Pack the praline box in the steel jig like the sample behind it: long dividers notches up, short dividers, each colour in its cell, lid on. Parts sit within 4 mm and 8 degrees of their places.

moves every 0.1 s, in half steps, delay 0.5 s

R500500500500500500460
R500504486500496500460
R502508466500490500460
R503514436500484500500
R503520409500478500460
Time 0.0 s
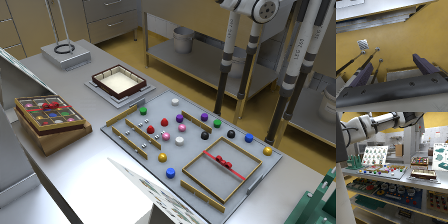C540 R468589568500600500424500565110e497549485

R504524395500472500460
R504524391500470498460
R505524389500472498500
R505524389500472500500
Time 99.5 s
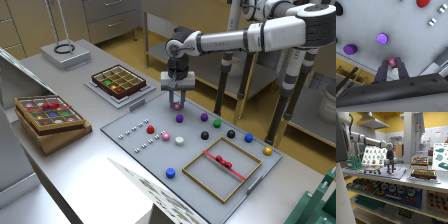C540 R508647434500600500400500498025e590562409

R498458502
R485434508
R469426515
R442448531
R421478546
R408496551
R406500551
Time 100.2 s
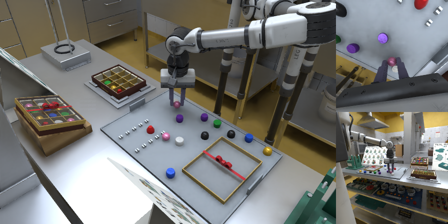C540 R507641434500600500400500498025e590558409

R408500551
R408502551
R408502551
R408500551
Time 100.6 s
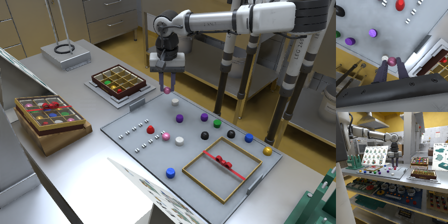C540 R494632441500600500400500498025e573556410

R408498551
R408500553
R408500553
R408500551
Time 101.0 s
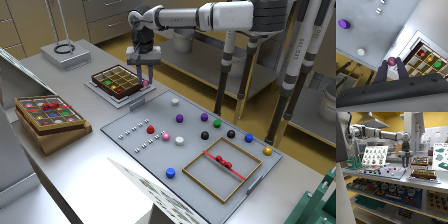C540 R474632452501600500400501498025e552558415

R408500549
R413506548
R435526536
R462546520
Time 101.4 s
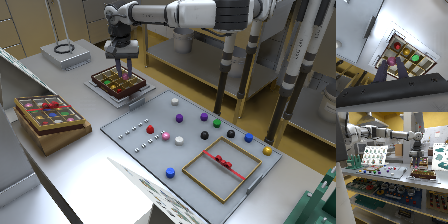C540 R455632463501600500400501498025e532560424

R485546506
R496532501
R500516500
R500508500
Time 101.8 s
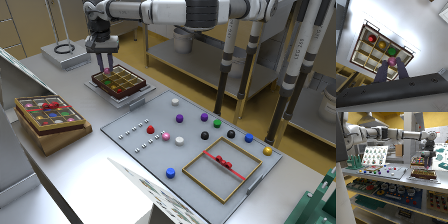C540 R436633473501600500400501498025e516565437

hold
hold
hold
hold
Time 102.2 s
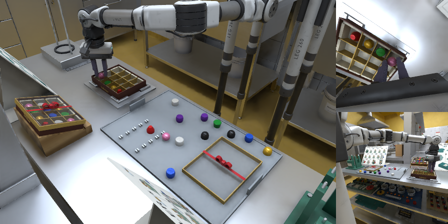C540 R433641474500600500400500498025e514569439

hold
R500500500500500500504
hold
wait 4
R502480500
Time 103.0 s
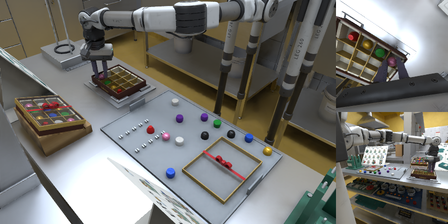C540 R433641474500600500400500498025e514569438

R509460495500500500508
R538458482
R570472467
R592486457
R599496454
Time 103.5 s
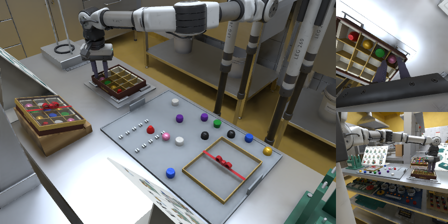C540 R433641474500600500400500498029e515568438

R601500454
R601500452
R599500452
R599500454
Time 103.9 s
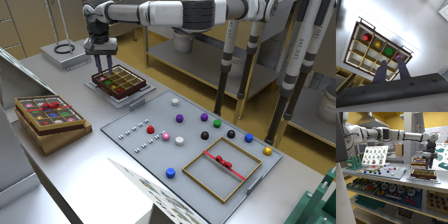C540 R443634470500600500400500498037e525562429

R601502454
R601500454
R601500454
R599502454
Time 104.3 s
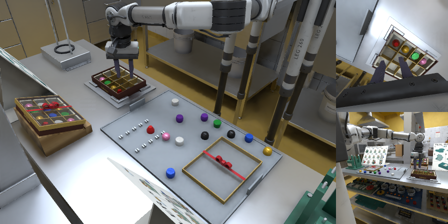C540 R464634460500600500400500498037e545559417

R595508455
R586514458
R559526474
R528534489
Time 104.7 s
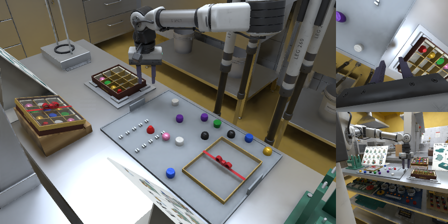C540 R485634451500600500400500498037e567556411

R507526497
R502512498
hold
hold
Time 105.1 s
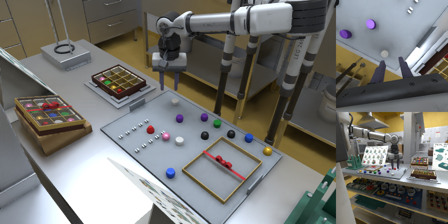C540 R505636442500600500400500498037e587557410

hold
hold
hold
R498514500500500500497
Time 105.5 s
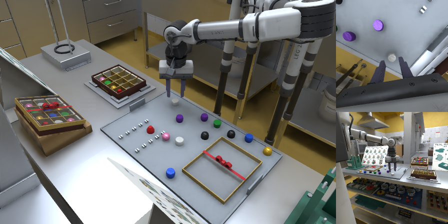C540 R506640441500600500400500498037e587558409

R498528500
R498532500
R500526500
R502516500
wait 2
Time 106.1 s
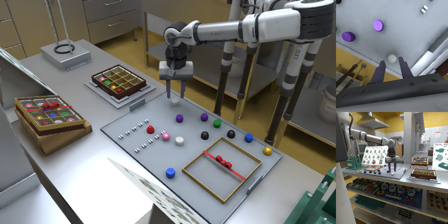C540 R506643441500600500400500498034e586560409

R500500500500500500497
hold
hold
hold
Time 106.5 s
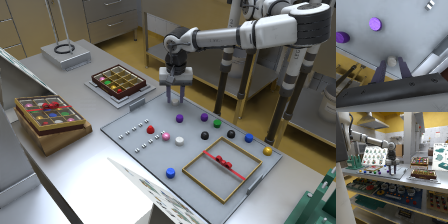C540 R506647441500600500400500498034e586562408

R500500500500500500497
hold
R500500500500500500497
hold
R500500500500500500497
hold
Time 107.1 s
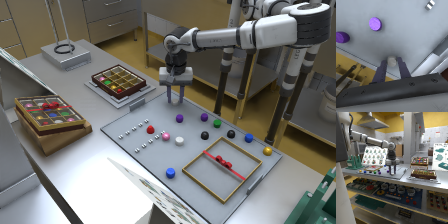C540 R506647441500600500400500498028e586562408

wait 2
R498478500
R496456501
R484434509
R468426521
R441448537
R418480551
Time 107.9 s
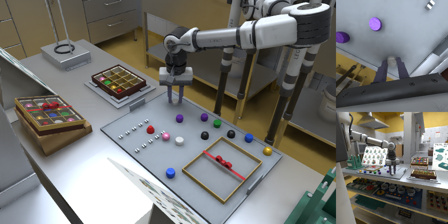C540 R506645441500600500400500498026e586561409

R407498557
R405500559
R407500559
R407500557500500502500
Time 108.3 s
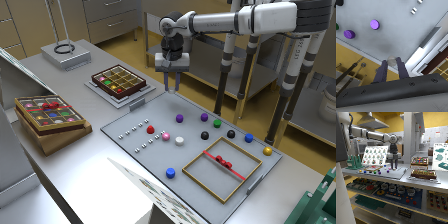C540 R499632445500600500400500498026e580554410

R407500557
R407500557
R407500557
R407500557
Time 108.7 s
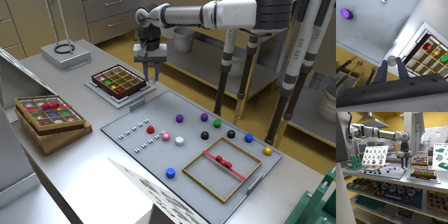C540 R480632457501600500400501498026e556556414

R407502557
R411506556
R432524541
R457544525
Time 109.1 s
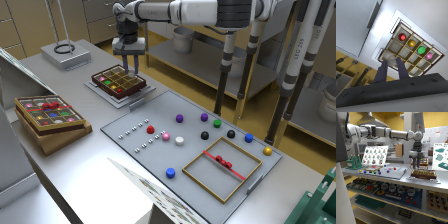C540 R460632469500600500400500498026e535558423

R482546509
R493532503
R500518500
hold
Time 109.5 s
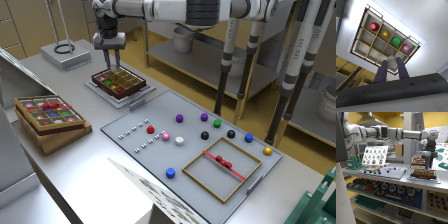C540 R442634480501600500400501498026e519562435

R500502498
hold
hold
hold
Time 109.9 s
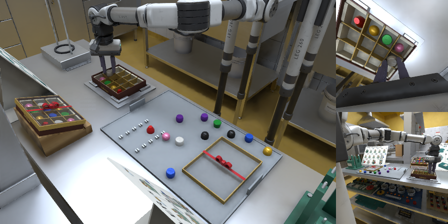C540 R440641482500600500400500498026e516567437

R500500500
hold
hold
R500500500500500500504
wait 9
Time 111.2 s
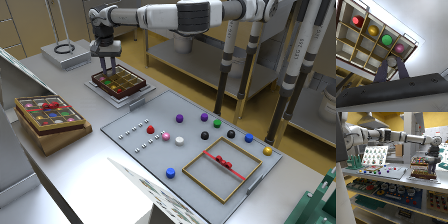C540 R440641481500600500400500498027e516567437

R500480498
R503462492500500500507
R518458465
R536472433
R546486410
R549496405
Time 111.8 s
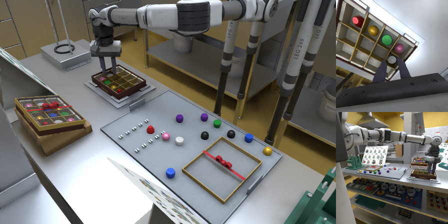C540 R440640481500600500400500498030e516566437

R549500405
R549500405
R549500403
R549500403
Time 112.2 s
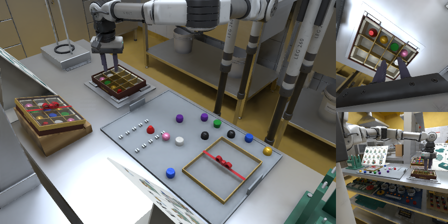C540 R446634469500600500400500498030e525562429

R549500403
R549500405
R549500405
R549500403
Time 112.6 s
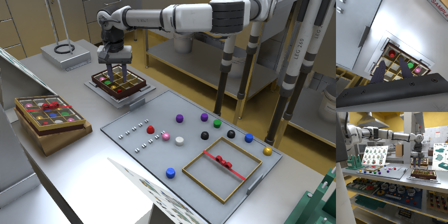C540 R457634449500600500400500498037e540561419

R549500403
R549500403
R549500403
R549500405
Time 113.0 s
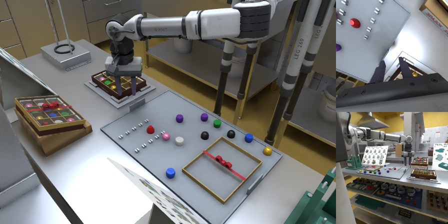C540 R467634429500600500400500498037e555561413

R549500405
R549500405
R549500403
R549500403
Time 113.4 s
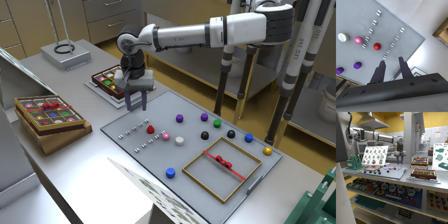C540 R478634409500600500400500498037e567562410

R549500403
R549502405
R548508409
R542516418
